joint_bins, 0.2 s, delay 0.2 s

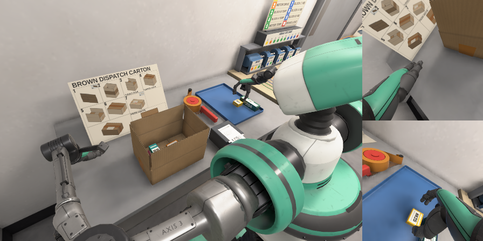R joints 93 84 -91 99 84 -44 20, 547 -405 75, -1 14 -99, 100 1 -1, 64, tips 15 7 124, 24 86 125, 6 86 125, -10 40 66, -21 39 59. L joints 25 94 -22 93 102 -60 -24, 461 499 83, -21 10 -97, -90 37 23, 30, tips 55 -104 74, 27 -144 97, 5 -153 102, -17 -145 97, -39 -123 85. Torso joints 194. Base. Camera -10 469 692, 59 -46 -66, -56 -82 7

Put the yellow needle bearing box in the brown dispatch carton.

117 124 124 123 124 142 128 170 128 128 128 128 128 128 128 128 128 128 128 128 128 128 128 128 128 128 128 128 128 128 79 128 128 128 128 128 128 128 128 128 128 128 128 128 128 128 128 128 128 128
